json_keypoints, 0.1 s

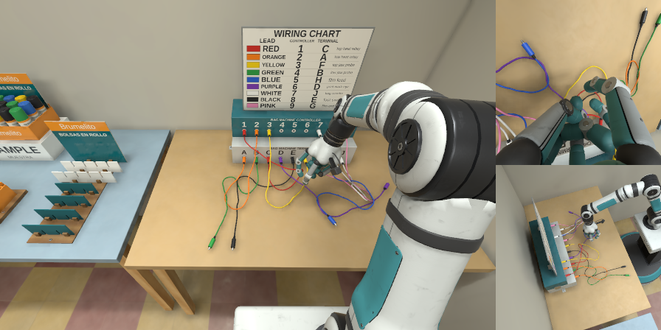R 538 -20 986, -8 27 -96, 82 56 9, 27, tips 0 25 106, 27 -9 147, 16 23 147, 4 -11 124, 23 9 79. Base. Head 0 45. Camera 24 186 1557, 71 0 -71, 0 -100 0
{"arm": {"points": [547.4, -52.2, 1101.5, 518.8, -33.4, 984.1, 557.4, -6.9, 988.4], "thumb": [0.0, 24.8, 106.0], "index": [26.9, -8.6, 146.8], "middle": [16.3, 22.5, 146.6], "ring": [4.3, -11.2, 124.5], "little": [23.4, 9.4, 78.6]}, "base": [0.0, 0.0, 0.000], "head": [0.001, 0.785]}

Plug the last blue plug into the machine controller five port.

{"arm": {"points": [543.4, -62.1, 1092.9, 508.2, -56.5, 975.1, 542.2, -13.9, 979.7], "thumb": [0.0, 27.6, 100.2], "index": [26.6, -9.4, 147.6], "middle": [16.4, 22.6, 146.5], "ring": [12.0, -16.9, 112.7], "little": [21.1, 6.9, 91.7]}}
